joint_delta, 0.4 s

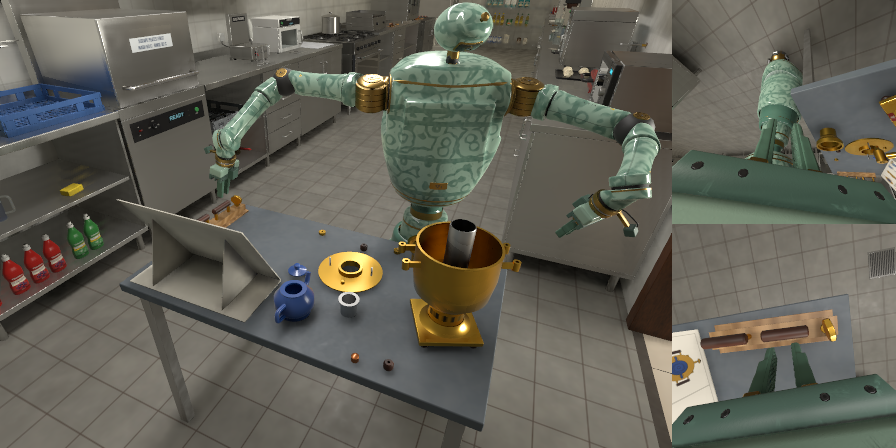R joints 84 112 -113 79 104 -62 95, 135 -761 132, -7 -23 -97, -95 30 0, 22. L joints 88 55 -92 87 150 -115 101, 433 299 206, -43 -27 -86, 54 -84 -1, 21. Torso joints 317. Base. Camera 1390 -265 788, -85 -6 -52, -7 100 0

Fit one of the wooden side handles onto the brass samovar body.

R507467449432517540502500 L500500500500500500500500 B500500500
